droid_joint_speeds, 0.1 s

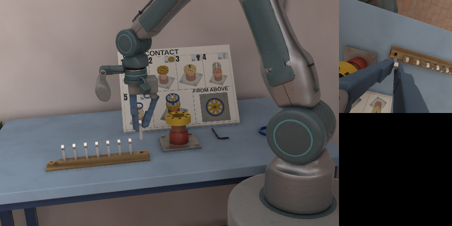R joints -46 16 113 0 50 47, 360 339 98, 1 1 -100, 3 100 1, 7. Torso joints 69. Camera -712 408 491, 94 -14 -32, -16 -99 -4

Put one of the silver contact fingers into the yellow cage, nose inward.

[0.38, -0.67, 0.60, -0.19, -0.82, 0.62, 1.00, 0.000]
